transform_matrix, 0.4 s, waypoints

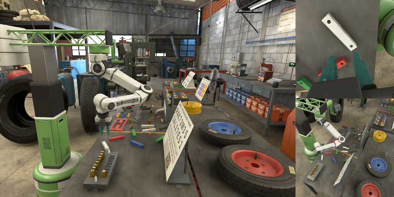R 417 -253 92, 0 16 -99, -100 -4 0, 32. Base. Camera 741 -1267 588, -5 97 -25, 100 5 1
matrix: 0.038 -0.999 -0.004 0.417 -0.987 -0.039 0.157 -0.253 -0.157 -0.002 -0.988 0.092; gripper: 0.032
base: 0.000 0.000 0.000

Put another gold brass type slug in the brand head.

matrix: 0.038 -0.999 -0.004 0.418 -0.987 -0.039 0.157 -0.252 -0.157 -0.002 -0.988 0.092
base: 0.039 0.032 0.000
